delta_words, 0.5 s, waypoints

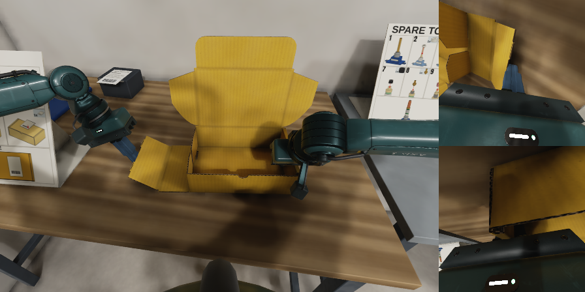R 170 392 376, 2 85 53, -100 1 3, 9. L -212 377 380, 39 92 -2, -92 39 3, 0. Base. Head 0 42. Camera 415, 0 67 74, 100 0 0

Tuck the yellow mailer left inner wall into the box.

R left 2 down 3 away 1 tipaway 1 close 9 L right 44 up 33 near 3 tipright 6 open 1 B500500500
